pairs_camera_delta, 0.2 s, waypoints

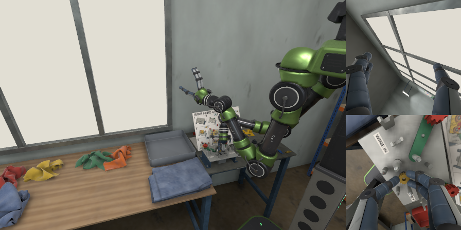R 340 249 1312, 1 87 50, 8 -50 86, 14, tips 0 -16 144, 12 14 146, -12 15 146. L 82 -193 1022, -59 -79 19, -45 52 73, 126, tips 0 75 145, 12 -74 147, -12 -74 147. Base. Camera 924, -1 -89 -45

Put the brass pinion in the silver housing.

R: position x=+0 y=+6 z=+3 grip=-14 thumb thumb_x=+0 thumb_y=+7 thumb_z=-2 index index_x=+0 index_y=-5 index_z=-2 middle middle_x=+0 middle_y=-9 middle_z=-3 | L: position x=+0 y=+0 z=+0 index index_x=+0 index_y=+0 index_z=+0 middle middle_x=+0 middle_y=+0 middle_z=+0 | base forward=+0 left=+0 turn_left=+0.0
